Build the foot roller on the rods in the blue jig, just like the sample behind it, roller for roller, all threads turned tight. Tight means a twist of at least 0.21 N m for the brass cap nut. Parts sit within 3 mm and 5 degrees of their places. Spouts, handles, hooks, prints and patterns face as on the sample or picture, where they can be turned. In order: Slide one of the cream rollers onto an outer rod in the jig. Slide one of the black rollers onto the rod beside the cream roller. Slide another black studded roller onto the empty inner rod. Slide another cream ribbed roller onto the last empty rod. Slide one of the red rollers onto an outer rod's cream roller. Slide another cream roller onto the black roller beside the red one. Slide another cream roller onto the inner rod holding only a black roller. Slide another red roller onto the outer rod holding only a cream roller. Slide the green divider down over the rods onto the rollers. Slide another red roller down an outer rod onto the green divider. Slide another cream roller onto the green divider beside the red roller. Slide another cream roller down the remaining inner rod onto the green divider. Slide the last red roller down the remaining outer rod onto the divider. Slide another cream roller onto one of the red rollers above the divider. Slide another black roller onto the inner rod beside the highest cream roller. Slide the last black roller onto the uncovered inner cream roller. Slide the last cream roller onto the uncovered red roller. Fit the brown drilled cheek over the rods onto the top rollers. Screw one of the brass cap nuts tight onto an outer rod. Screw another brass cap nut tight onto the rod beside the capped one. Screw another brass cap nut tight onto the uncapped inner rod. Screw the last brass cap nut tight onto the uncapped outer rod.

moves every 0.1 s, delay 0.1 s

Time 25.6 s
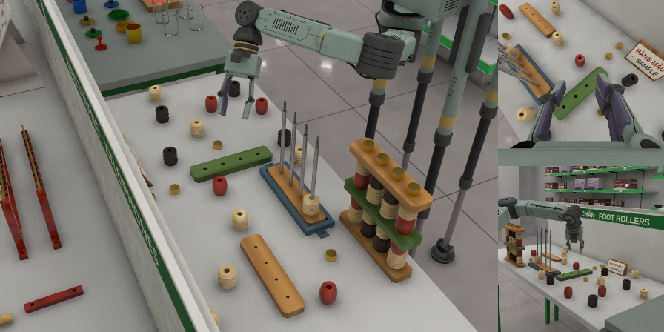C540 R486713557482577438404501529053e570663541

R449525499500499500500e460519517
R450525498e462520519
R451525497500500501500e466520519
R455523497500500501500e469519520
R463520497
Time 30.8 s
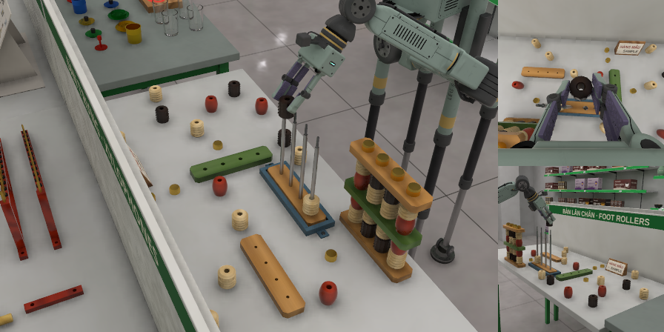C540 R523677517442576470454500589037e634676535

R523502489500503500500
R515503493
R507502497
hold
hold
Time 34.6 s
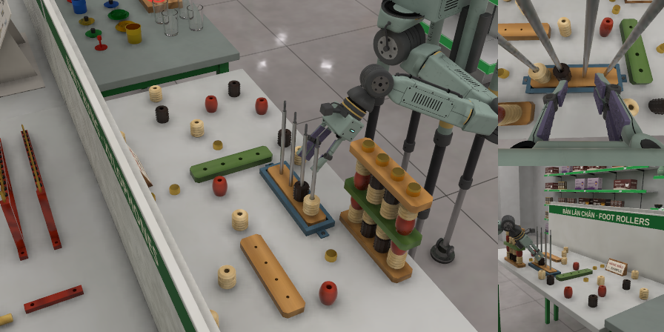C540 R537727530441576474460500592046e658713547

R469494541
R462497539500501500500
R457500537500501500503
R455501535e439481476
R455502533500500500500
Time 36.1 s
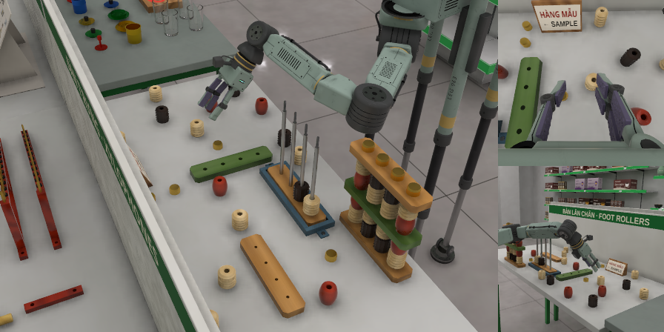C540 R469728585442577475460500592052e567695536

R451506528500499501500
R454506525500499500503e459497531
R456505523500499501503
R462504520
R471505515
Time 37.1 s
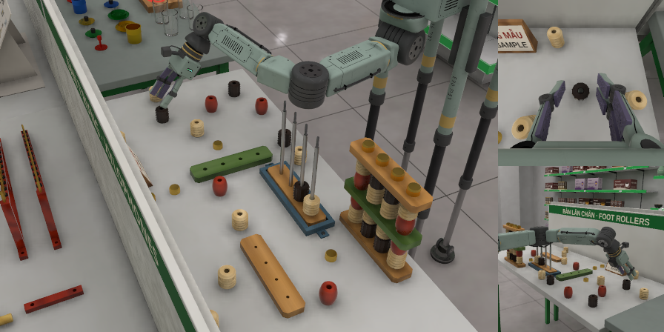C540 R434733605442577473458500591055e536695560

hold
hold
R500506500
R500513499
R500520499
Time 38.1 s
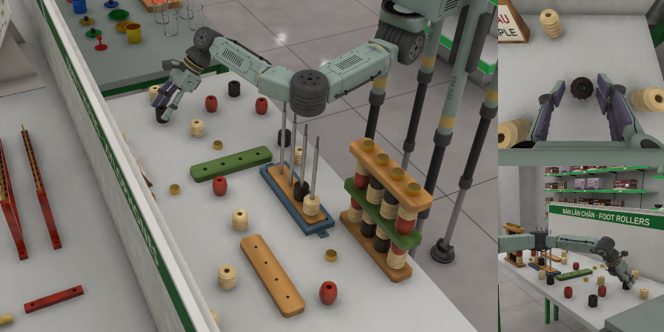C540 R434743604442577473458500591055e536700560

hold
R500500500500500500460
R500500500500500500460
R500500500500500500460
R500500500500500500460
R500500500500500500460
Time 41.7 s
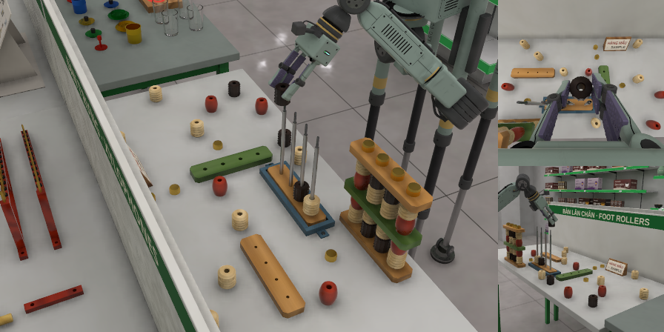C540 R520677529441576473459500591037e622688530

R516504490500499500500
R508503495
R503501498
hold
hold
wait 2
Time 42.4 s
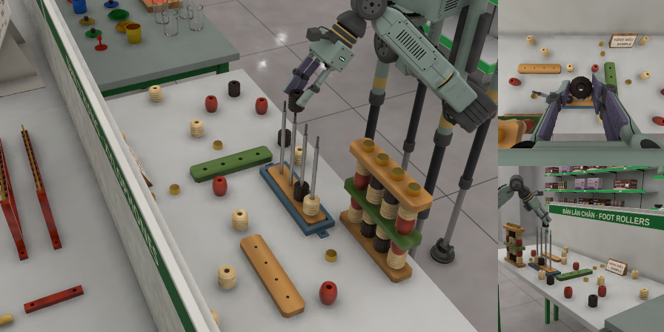C540 R526678525442577473458500591037e629692531

R500507500
R500515500
R499522499
R499526500
R500533500e510522504
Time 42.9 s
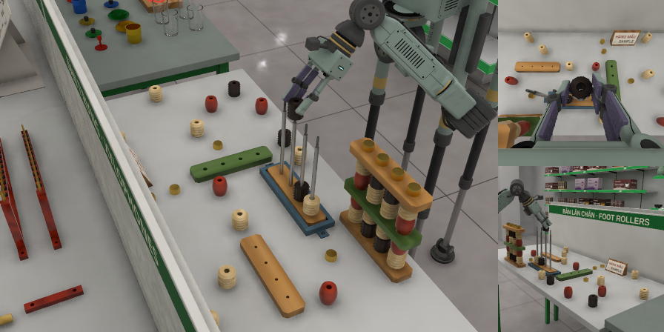C540 R526685525442577473458500591037e630696531

R501540500
R501546500
R500551500
R500554500
R500552500e511535514
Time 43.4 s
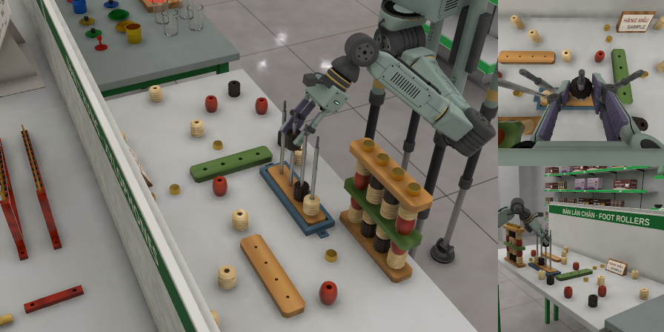C540 R526709525441576473458500591037e635713535

R500550501
R500547501
R500539500
R500529500
R501520500
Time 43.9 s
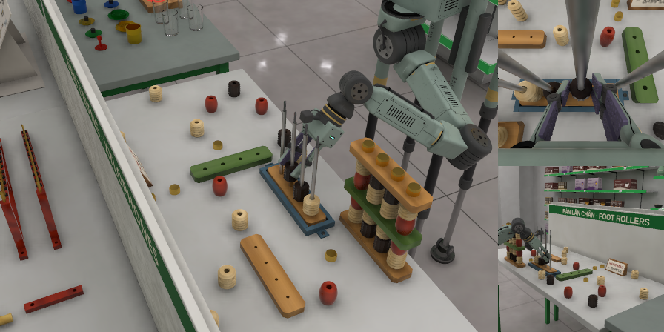C540 R526733525442576473458500591037e640730543

R501512500500500500510
R500505500500500500505
hold
R500500500
hold
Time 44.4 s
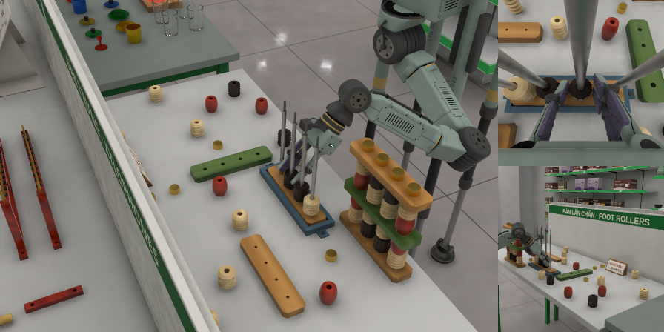C540 R526737525442576473458500591042e641734545

hold
hold
R507496503
R514491506
R520487509
R520485512
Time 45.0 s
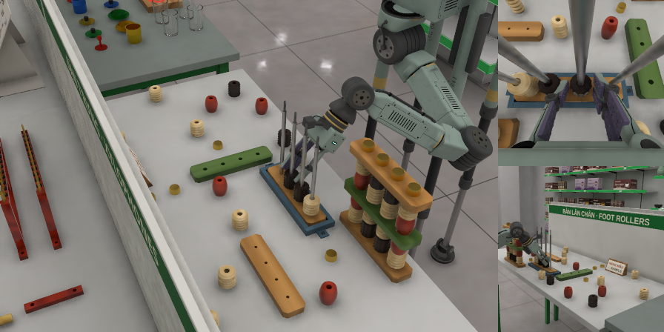C540 R529736526442576473458500591042e643734546

R512486515
R500487519500501499500
R487487526500502499500
R477484535500503500503
R472481540500504500500
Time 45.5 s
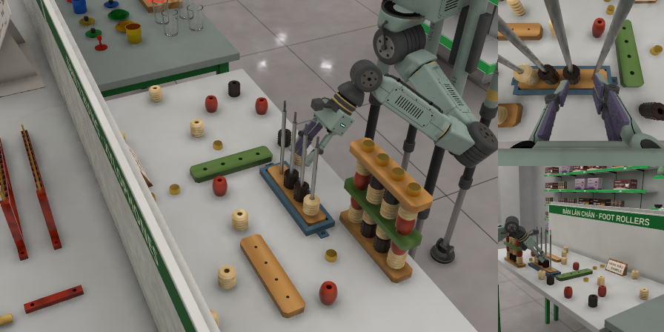C540 R532728536442577473459500591042e644730544

R470480543500504500504
R469482543500503500500
R468485543500503500500
R465489542e446472483
R462493540
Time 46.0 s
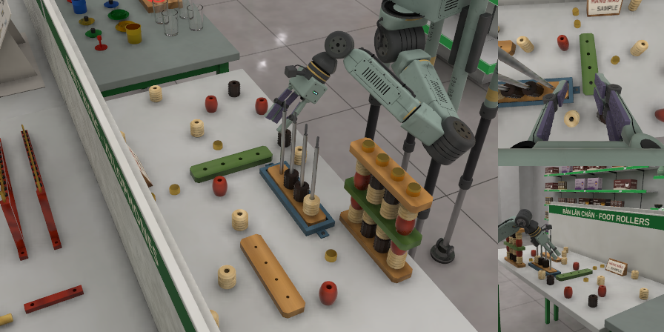C540 R516718558440577477464501593046e620716532

R459497540501501501500
R458500539501501501503
R458503538
R457504538500500500500
R457506536500499500500
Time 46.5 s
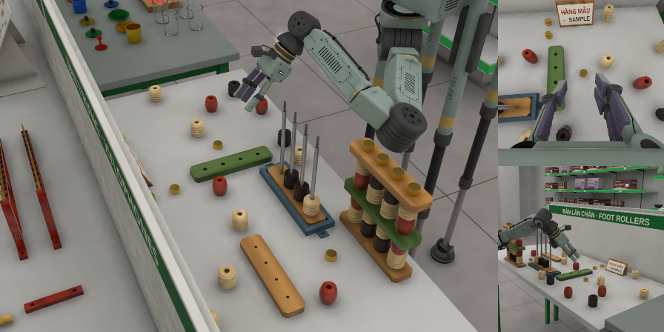C540 R495717579440577478465500594049e587705530

R457507536
R457508535500499501500
R456509535
R457510533500499501503
R455510533500499500500
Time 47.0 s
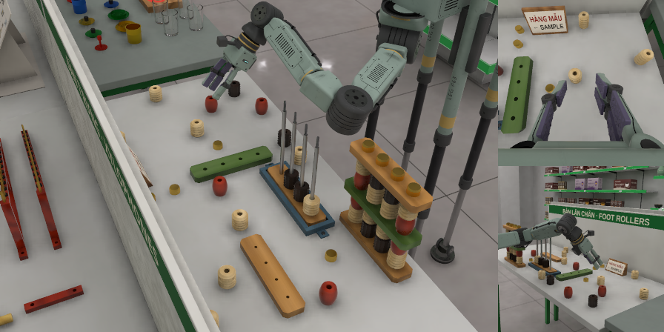C540 R472721599441577476463500593049e557700542

R455511533500499500500
R455512532500499501500
R455513532500499501500
R455513532500498501500
R457512530
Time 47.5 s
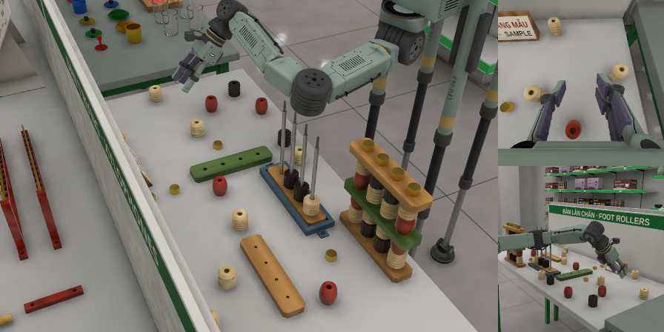C540 R448727616441577474461500592052e536699561

R460512528500499500500
R466511523500499500500e481497533
R473509518500499501503
R482506511
R489504506
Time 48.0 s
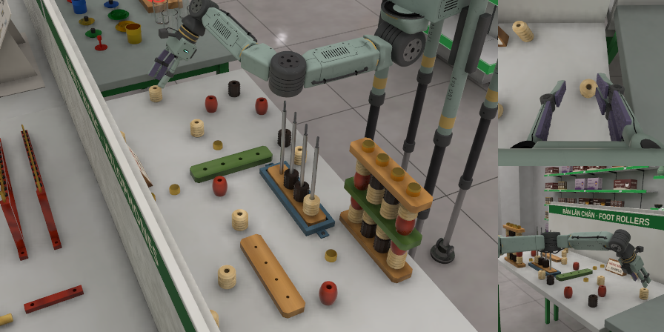C540 R429732631442577472458501591052e523698580

R494503501
R498501499
hold
hold
hold
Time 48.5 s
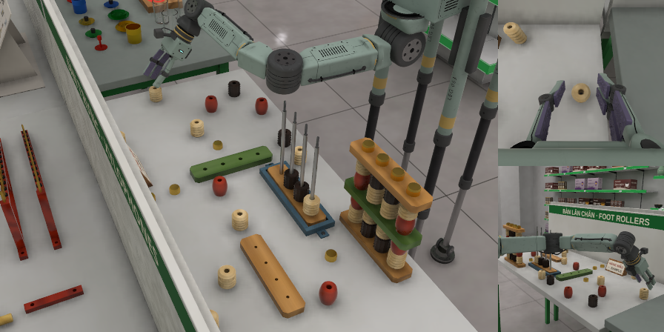C540 R426733633442576473458500591055e522699583

R500506499
R500513499
R500521499
R501523500
R501519500
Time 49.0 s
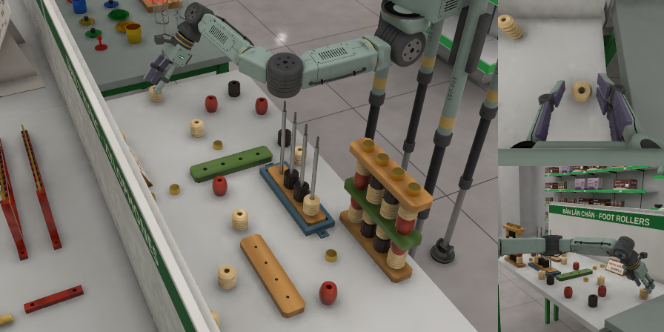C540 R426741632442576473458500591055e522703582

R500512500
R500506500
hold
hold
R500499500500500500460
R500500500500500500460
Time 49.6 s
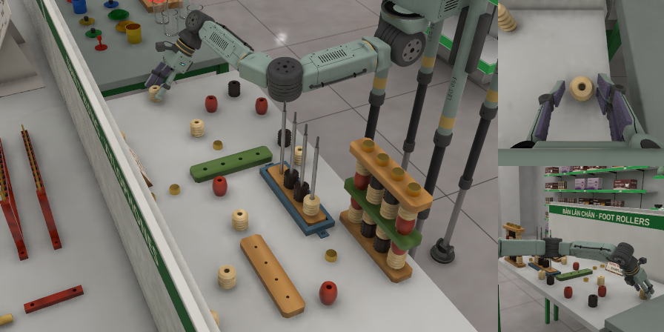C540 R426744632442576473458500591055e523704582

R500500500500500500460
R500500500500500500460
R500500500500500500460
R500500500500500500461
hold
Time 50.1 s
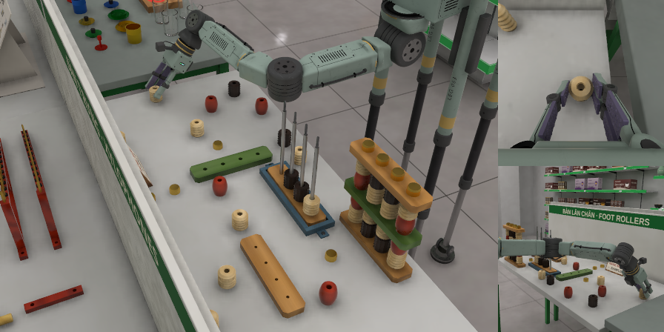C540 R426744632442576473458500591038e523704582

hold
R500496500
R501488499
R505478495
R513471488
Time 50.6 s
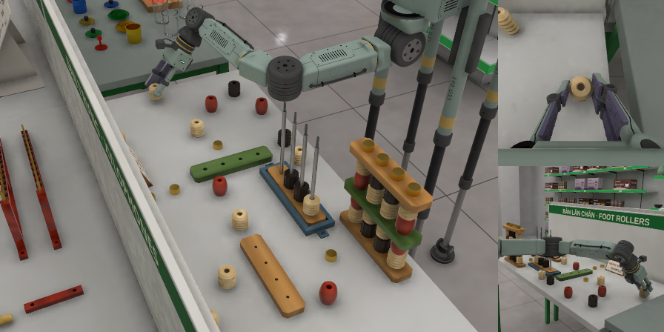C540 R426740632441576473458500591037e522703582

R521469479501499499500
R529470471
R534471466e522488463
R536471465e525485462
R535471466e525487467
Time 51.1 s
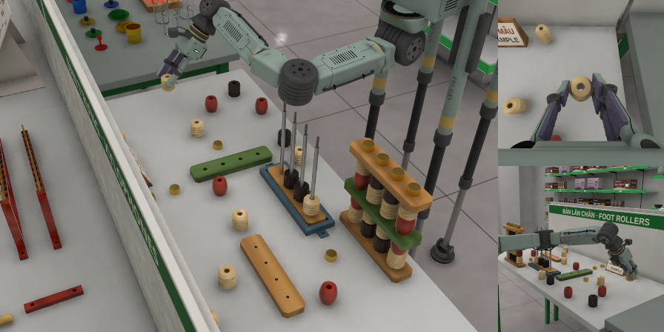C540 R440724618442577473457499590037e530698568

R535471465499499499500
R536470464
R536470465
R535470465500499500500e535480471
R535471465e539474472
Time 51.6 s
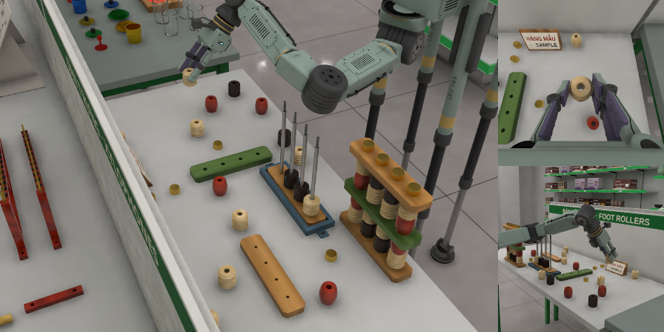C540 R459709600442577472457500590037e545692551

R536471465e541478474
R536472466e545475477
R536473464e547478479
R536474464e545488482
R537475463e545495484
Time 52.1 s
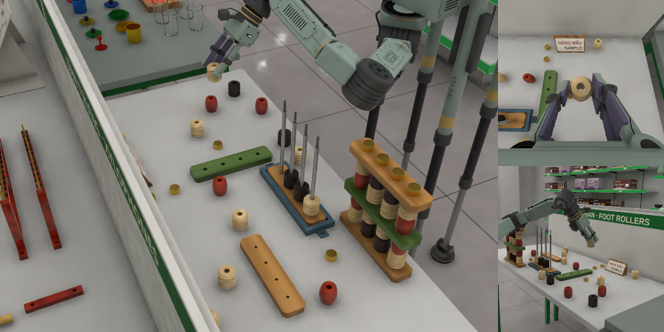C540 R478694582442576472456500590037e568680537

R537477462e552488487
R537478461e553489490
R538479461e549499492
R538482461e545509493
R538485460e544512495
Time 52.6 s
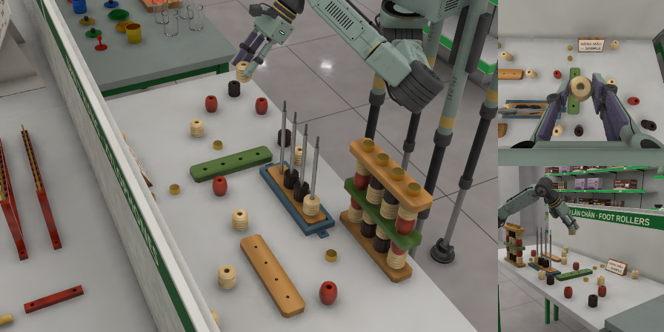C540 R498682562442576472456500590037e594677530

R537489460e542515497
R535493461500500499500e538516499
R531496464e534517500
R526500471e527516501
R519501479500500500500e520511502
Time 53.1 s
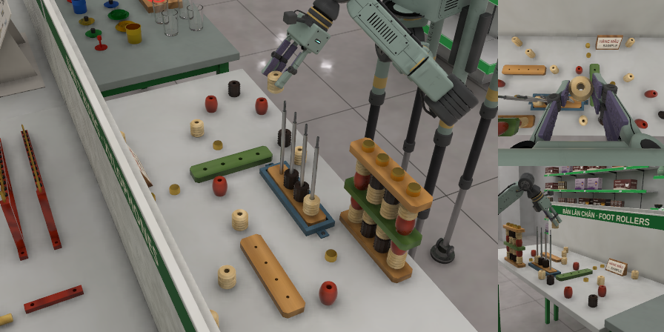C540 R516677542442577473457500590037e616685529

R512502486e513507502
R506501493e506504501
R502501497
hold
hold
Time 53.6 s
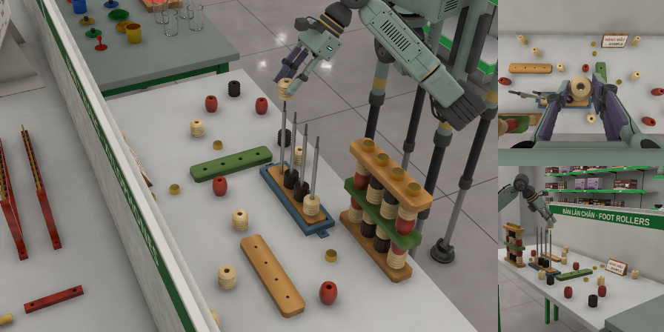C540 R521678536442577473457500590037e622689530

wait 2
R500507500500501500500
R499515500
R499522500
R500526500
R501533500
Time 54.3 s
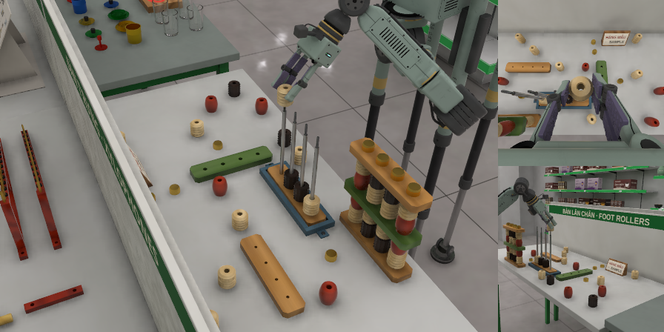C540 R521685536442577473458500591037e623696530

R500540500e511527504
R500547500
R500551500
R500554500
R500552500
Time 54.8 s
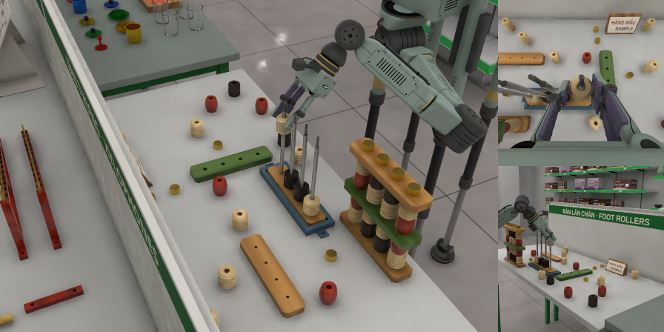C540 R521706536442577473458500591037e628710532

R501550501
R501546501
R500538500
R500530500e509517510
R501520500
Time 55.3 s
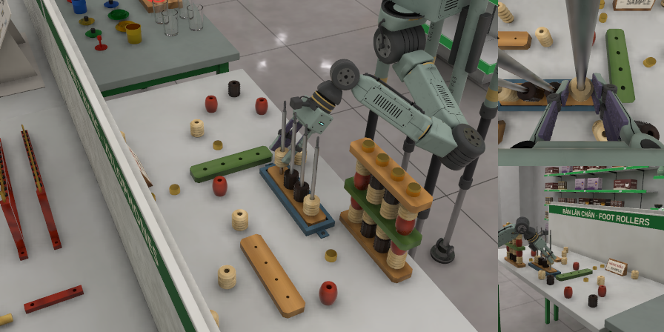C540 R521731536442577473458500591037e634729540

R501512501500500500510
R500505500500500500506
R500502500
hold
hold
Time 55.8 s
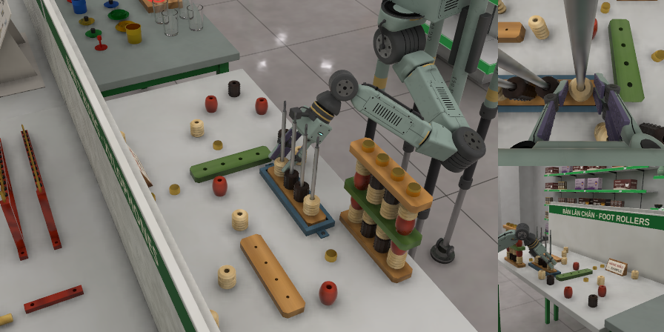C540 R521737537442577473458500591044e636732542

hold
R506496503
R513491506
R520486509
R522483510
R516478508500498500500
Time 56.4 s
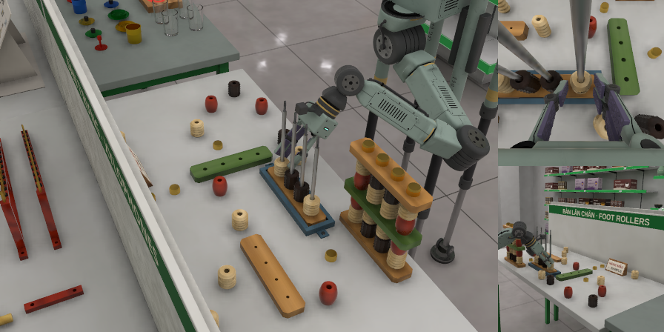C540 R527733539442577473458500591044e641730543

R506472505500496500500
R498462502500495499500
R494453500500493499503
R492447500500492500503
R491445500500492500500e477442482
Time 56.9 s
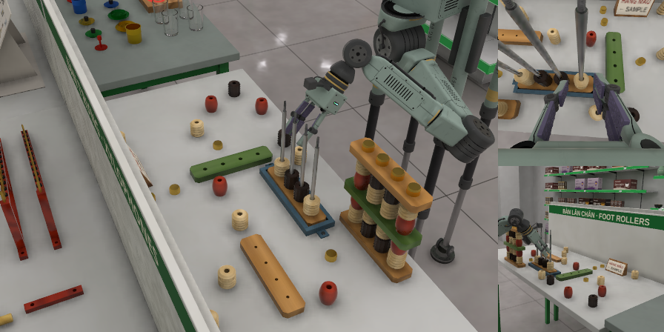C540 R529716541444577468451500587044e635717536

R490444499500491500500e485427489
R489446498500490500500e489427495
R485451495500488501500e480437500
R480457492500487501503e480437506
R475470487500486500500e478446507
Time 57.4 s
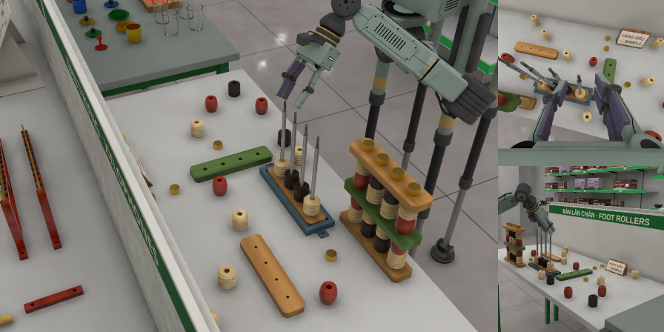C540 R523687540451577459436500577047e625683531

R472485483499485500500e471463505
R467506480499484501500e466482501
R463522479499483501500e461492500
R463533482500484500500e459499499
R464540486500486500503e459505499
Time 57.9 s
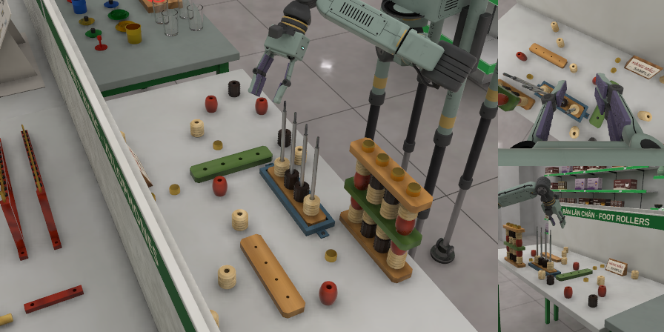C540 R507683531465577447417500555050e608665533

R465545489499488500500
R467547491499489501504
R469547494499490501500
R472545495500492500500
R477538497500493500500
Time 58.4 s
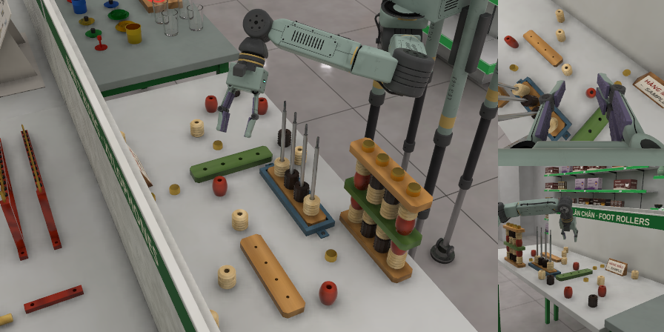C540 R489705526478577440406500534054e587670533

R482531498500495500500
R488522499500497500500e486509502
R493514500e491504502
R497506500
R499502500500500501500
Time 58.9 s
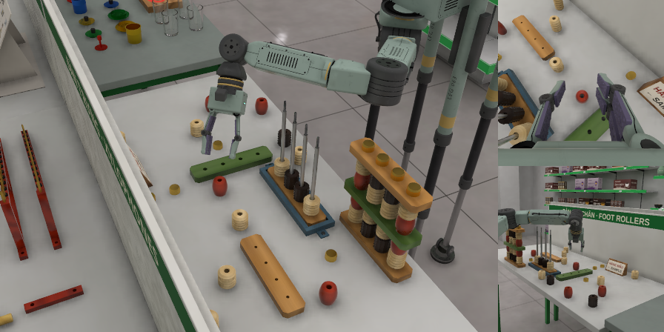C540 R480719524484577438403501526054e576676535

R500501500
R500501500500500500500
hold
R500500500
hold
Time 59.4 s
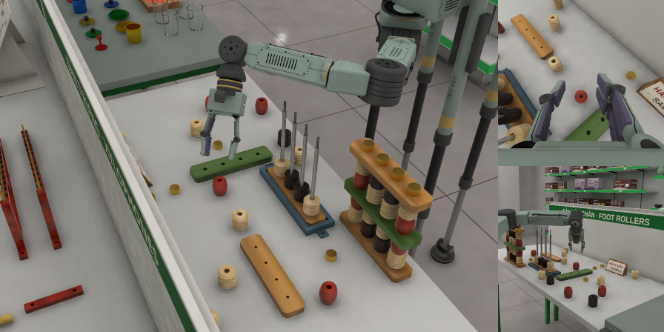C540 R480719524484577438403500526054e576677535

hold
Re500491502
Re501479505
Re502470508
Re502467510
Re501467512
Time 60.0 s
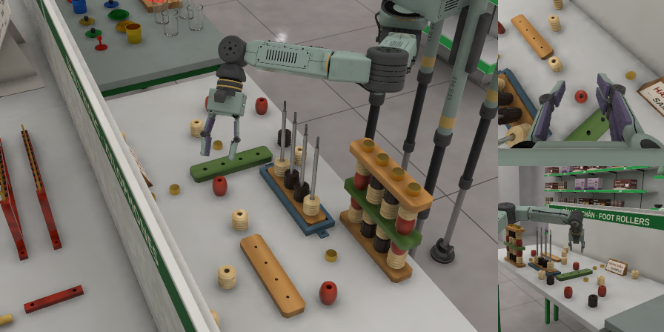C540 R480719524484576438403500526054e577665538

Re500468513
Re499471514
hold
hold
hold
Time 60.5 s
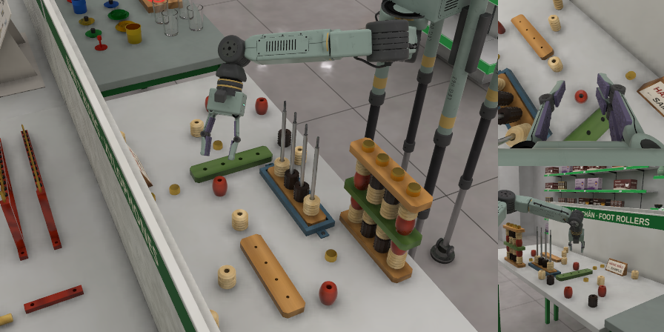C540 R480719524484576438403500526054e576655543

R500508500e499510495
R500516501e499521490
R500525501e498529488
R500528500e497530489
R501529500e496525492
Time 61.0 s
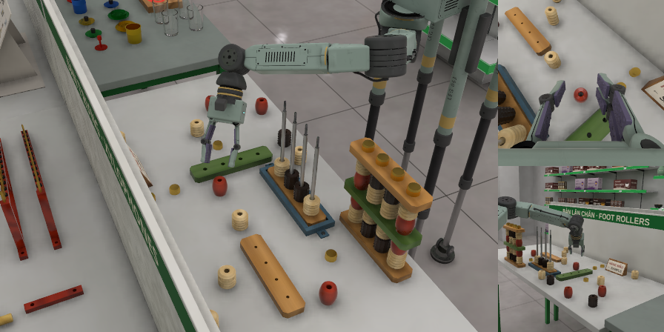C540 R480727525484577438403500526054e576662539

R501527501
R500523501
R500517501
R500508500
hold
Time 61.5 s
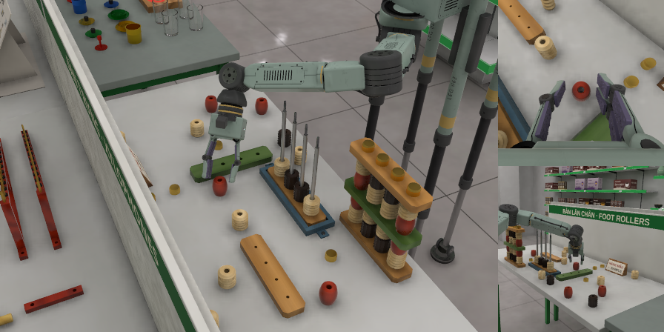C540 R480739525484577438403500526054e574671537

hold
hold
Re498489504
Re496480508
Re496478509
hold
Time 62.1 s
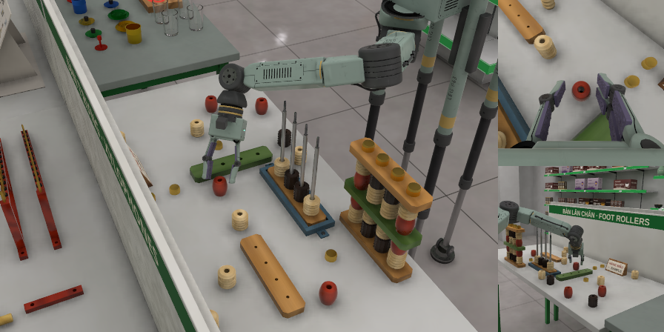C540 R480739525484576438403500526054e574667538

R500500500501500500500
hold
hold
hold
R500508500e499509497
R500515500e498520494
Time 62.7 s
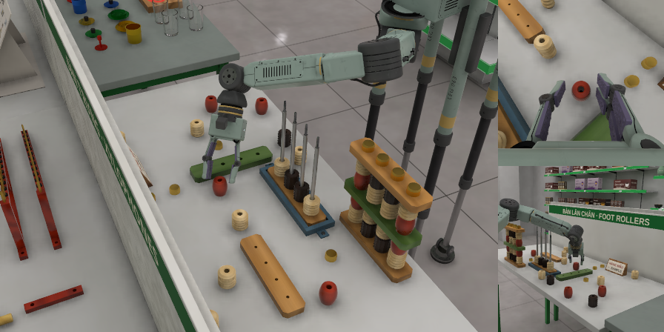C540 R480739525483577438403500526054e573665539

R500517500499500500500e499520494
R500513500e499511497
R500508501
hold
hold
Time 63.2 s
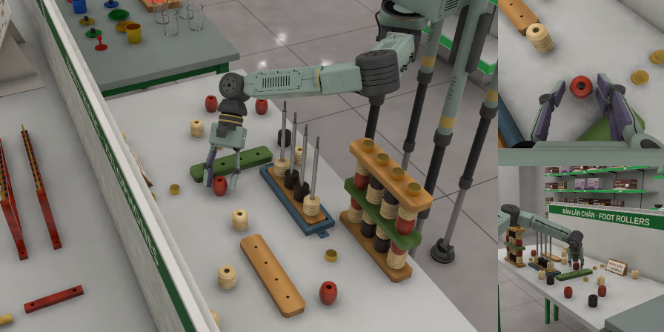C540 R480746525483576438403500526054e572672537

R501500500500500500460
R501500500500500500460
R500500499500500500460
R500500499500500500460
R500500500500500500460
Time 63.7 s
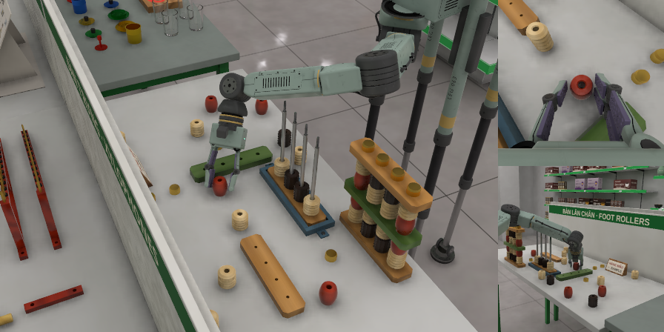C540 R480746525483576438403500526043e573672537

R500500500500500500490
R500500500500500500490
R500500500500500500490
R500498500
R500492500
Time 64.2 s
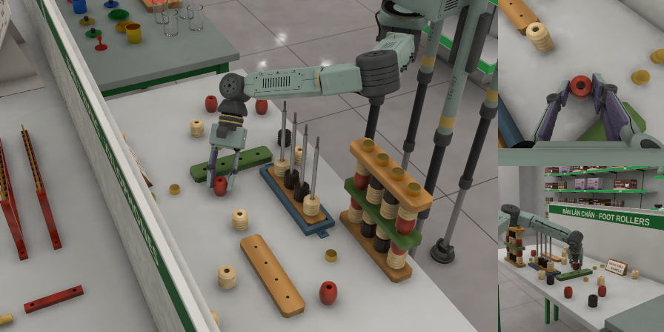C540 R480746525483576438403500526038e573672537

R501484500
R505472498500502500500
R509462496500503500500e522491495
R515455493501505500500e532492493
R520453491500507500500e538497491
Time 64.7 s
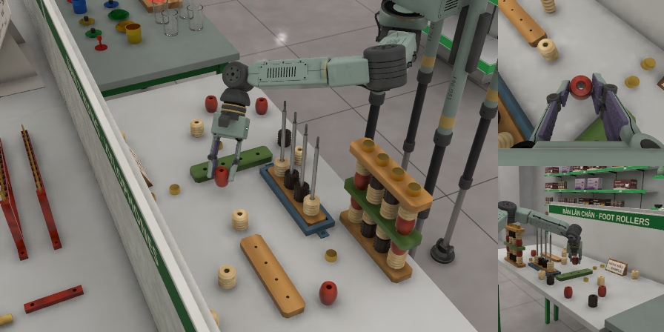C540 R482735524482576438404500528038e578668536

R522452490500508500500e539496493
R522453489500508500500e536502493
R523452489500508499500e535498496
R523453489499508499500e534492500
R525454489499508500500e535487504
